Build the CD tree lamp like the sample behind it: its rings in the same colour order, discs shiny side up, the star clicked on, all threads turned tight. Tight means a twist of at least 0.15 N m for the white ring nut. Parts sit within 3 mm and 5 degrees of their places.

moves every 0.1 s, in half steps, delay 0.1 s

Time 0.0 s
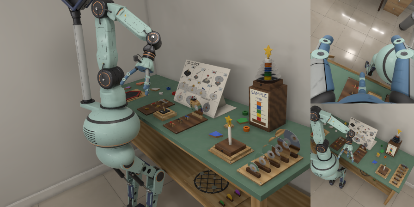C523 R462612556458576451449525582142t500418647i571541647m429541647e427519629

hold
B500498500
B498493500
B497486500
B495479500
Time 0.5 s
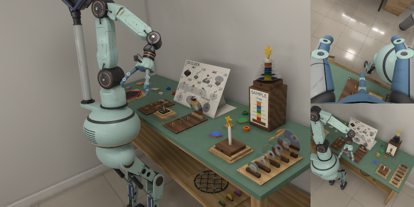C523 R463611555458576450449526582142t500418647i571541647m429541647e428519628

B494474500
B493470500
B493467500
B492466500
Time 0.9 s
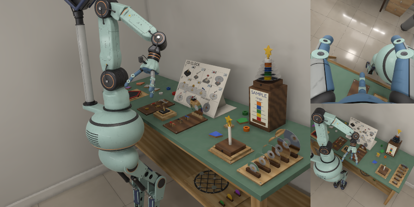C523 R470612543458576450449525582142t500418647i571541647m429541647e436519616

B492466500
B493468500
B494472500
B495478500
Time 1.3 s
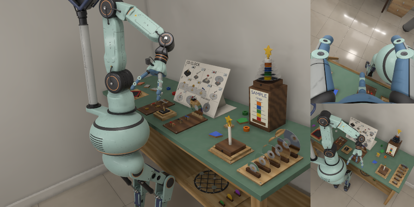C523 R479612531458576451449525582142t500418647i571541647m429541647e444519604

B496483500
B498489500
hold
hold
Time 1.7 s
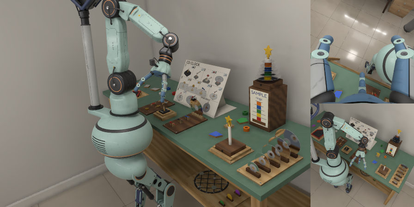C523 R482612526457576451449525582142t500418647i571541647m429541647e447519600

hold
hold
hold
hold
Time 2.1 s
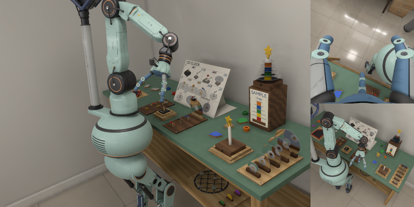C523 R481612527458576451449525582142t500418647i571541647m429541647e447519600

hold
R501502504
R514510514501504491500
R530518527500508483500
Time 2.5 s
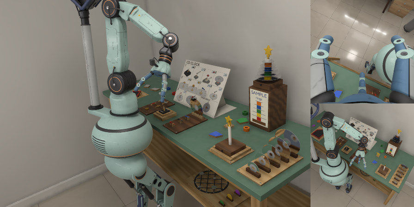C523 R482613528459577451451527583142t500418647i571541647m429541647e447519600

R544528547501508476500
R555536565504508471500
R563538581505506468500
R565538591507502467500
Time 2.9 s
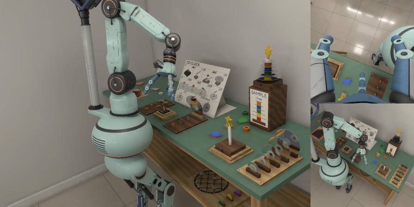C523 R492619539470583454461533586142t500418647i571541647m429541647e446519600

R560536599510498470500
R556536605511494474500
R548536608512490476500
R537538608515488477500
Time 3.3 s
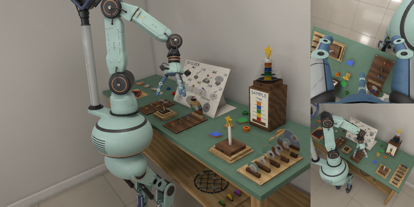C523 R505627561488590458466536587142t500418647i571541647m429541647e445518600

R526540612515490479500
R516542614519490482500
R507544617520488484500
R497544615520490486500
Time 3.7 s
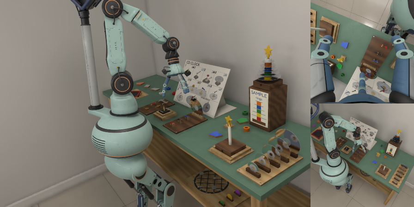C523 R511636585505594467464532587142t500418647i571541647m429541647e444518599

R491540615521490488500
R483534618524490489500
R476526616524488491500
R470522617523488493500
